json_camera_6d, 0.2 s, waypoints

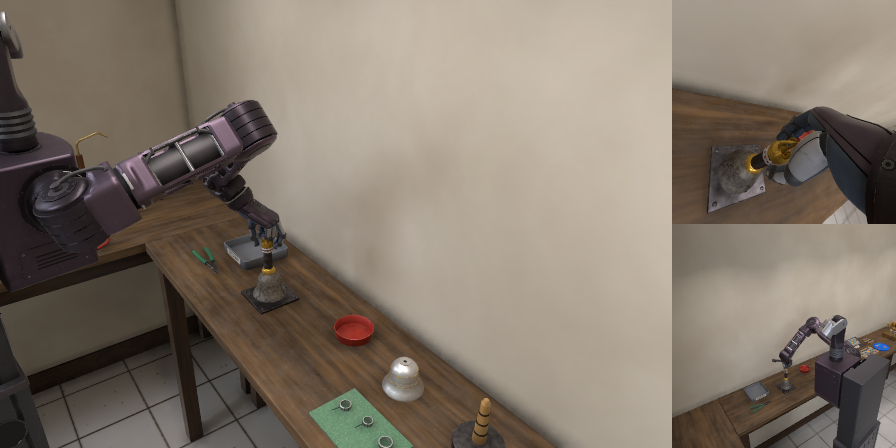R -166 45 1250, -2 89 46, 100 5 -6, 33, tips 12 16 104, 20 62 105, 5 62 105, -8 34 52, -18 33 46. Base. Camera 768, 1 -89 -46
{"arm": {"position": [-0.166, 0.045, 1.250], "rotation": [0.081, -0.457, 0.886, 0.997, 0.053, -0.064], "gripper": 0.033, "thumb": [0.012, 0.016, 0.104], "index": [0.020, 0.062, 0.105], "middle": [0.005, 0.062, 0.105], "ring": [-0.008, 0.034, 0.052], "little": [-0.018, 0.033, 0.046]}, "base": [0.000, 0.000, 0.000]}

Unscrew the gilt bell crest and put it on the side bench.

{"arm": {"position": [-0.165, 0.043, 1.249], "rotation": [0.540, -0.380, 0.751, 0.842, 0.254, -0.476], "gripper": 0.033, "thumb": [0.012, 0.016, 0.104], "index": [0.020, 0.062, 0.105], "middle": [0.005, 0.062, 0.105], "ring": [-0.008, 0.034, 0.053], "little": [-0.018, 0.033, 0.048]}, "base": [0.000, 0.000, 0.000]}
